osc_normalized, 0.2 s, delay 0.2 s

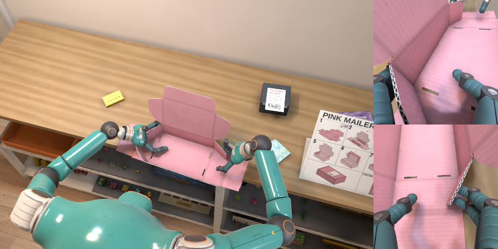R 505 -208 43, 3 57 -82, 100 -7 0, 67, tips 0 -42 146, 12 43 146, -12 41 147. L 540 47 23, 34 -80 -49, -94 -29 -19, 72, tips 0 38 145, 12 -51 146, -12 -50 146. Base. Camera -222 -340 1459, 50 19 -84, 29 -96 -4

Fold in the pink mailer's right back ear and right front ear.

[-0.054, 0.124, -0.001, 0.000, 0.000, 0.000, -0.04, 0.000, 0.000, 0.000, 0.000, 0.000, 0.000, 0.000, 0.000, 0.000, 0.000, 0.000, 0.000, 0.000, 0.000, 0.000, -0.28, 0.000, 0.000, 0.000, 0.000, 0.000, 0.000, 0.000, 0.000, 0.000, 0.000, 0.000, 0.000]
